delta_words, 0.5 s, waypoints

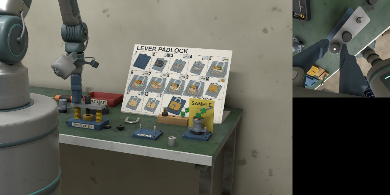R -251 419 1599, 0 100 1, 6 1 -100, 35. Base. Camera 518, 0 25 97, 100 -1 0

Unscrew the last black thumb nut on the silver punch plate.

R left 16 away 11 cw 69 B500500500
